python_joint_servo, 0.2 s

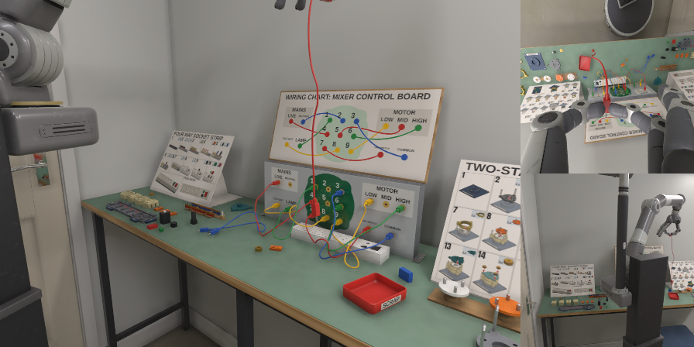R joints 65 26 -9 63 -24 111 -173, 295 -552 607, 13 5 -99, 44 89 10, 4, tips 0 -16 158, 30 94 177, 0 12 160, -30 94 176. Torso joints 968. Base. Camera -404 -715 416, 90 39 -22, 39 -92 -1
arm.servo_j([1.140, 0.458, -0.157, 1.099, -0.420, 1.945, -3.013])
arm.gripper.move(0.004)
arm.move_thumb(0.000, -0.016, 0.158)
arm.move_index(0.030, 0.094, 0.177)
arm.move_middle(0.000, 0.012, 0.160)
arm.move_ring(-0.030, 0.094, 0.176)
torso.move(0.968)
base.move(0.000, 0.000, 0.000)

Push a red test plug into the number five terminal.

arm.servo_j([1.276, 0.477, 0.047, 1.063, -0.512, 1.947, -2.996])
arm.gripper.move(0.000)
arm.move_thumb(0.000, -0.008, 0.153)
arm.move_middle(0.000, 0.000, 0.153)
